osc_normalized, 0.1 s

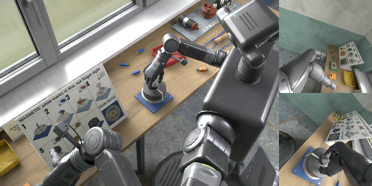R 364 -166 108, 0 -1 -100, 32 95 -1, 27, tips 15 15 125, 15 71 126, 6 44 74, -10 40 66, -21 39 59. L 376 479 462, 76 -1 -65, 11 -98 14, 96, tips 15 12 123, 21 -106 124, 4 -106 125, -13 -107 122, -28 -104 102. Base. Camera -7 601 1237, 30 -50 -81, -87 -49 -2

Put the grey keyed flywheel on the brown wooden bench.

[0.000, 0.000, 0.000, 0.000, 0.000, 0.000, 0.58, 0.000, 0.011, 0.000, 0.000, -0.009, 0.000, 0.000, 0.000, 0.000, 0.000, 0.000, 0.000, 0.000, 0.000, 0.000, 0.000, 0.000, 0.000, 0.000, 0.000, 0.000, -1.00, 0.000, 0.000, 0.000, 0.000, 0.000, 0.000, 0.000, 0.000, 0.000, 0.000, 0.000, 0.000, 0.000, 0.000, 0.000, 0.000, 0.000, 0.000]
